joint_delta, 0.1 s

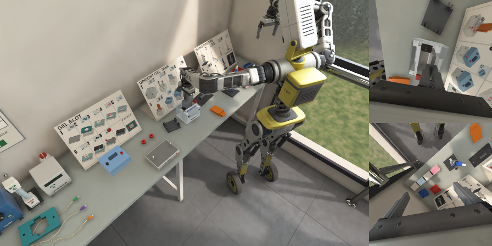R joints 126 24 -96 92 -57 98 -112, 398 -68 436, 0 0 -100, 0 100 0, 110. L joints 43 104 -66 106 93 -67 -64, 283 528 157, -1 3 -100, 92 38 0, 7. Torso joints 478. Base. Camera -739 905 1163, 62 -22 -75, -34 -94 0

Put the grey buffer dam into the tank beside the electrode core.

L486484473478502541486493 B500500500
